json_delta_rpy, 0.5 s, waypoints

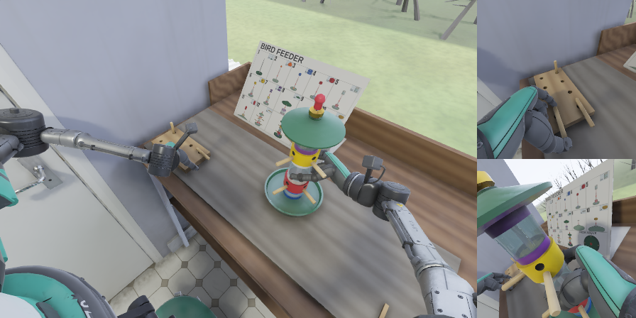R 581 -1 1074, -45 80 -40, 87 49 0, 43, tips 16 16 124, 23 72 124, 6 76 124, -10 43 56, -22 41 51. L 437 302 988, 47 -4 -88, -7 -100 1, 45, tips 16 -4 124, 15 -85 126, 7 -45 65, -10 -42 58, -22 -41 53. Base. Camera 200 -159 1538, 48 47 -74, 69 -73 -1

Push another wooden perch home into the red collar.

{"right": {"position": {"x": 0.2, "y": -0.3, "z": -0.7}, "rotation": {"roll": -0.1, "pitch": 0.2, "yaw": -0.1}, "grip": 0.29, "thumb": {"thumb_x": 2.9, "thumb_y": 47.0, "thumb_z": -17.0}, "index": {"index_x": -2.5, "index_y": -22.9, "index_z": -7.8}, "middle": {"middle_x": -1.0, "middle_y": -23.2, "middle_z": -10.1}, "ring": {"ring_x": -0.1, "ring_y": -1.0, "ring_z": 0.9}, "little": {"little_x": 0.3, "little_y": 0.0, "little_z": 0.1}}, "left": {"position": {"x": 0.1, "y": 0.1, "z": -4.2}, "rotation": {"roll": 0.4, "pitch": -0.1, "yaw": 0.0}, "grip": 0.48, "thumb": {"thumb_x": 0.0, "thumb_y": 1.2, "thumb_z": 0.0}, "index": {"index_x": 0.1, "index_y": -1.0, "index_z": 0.0}, "middle": {"middle_x": 0.0, "middle_y": 0.0, "middle_z": 0.1}, "ring": {"ring_x": -0.1, "ring_y": 0.2, "ring_z": -0.9}, "little": {"little_x": 0.3, "little_y": 0.0, "little_z": 0.1}}}
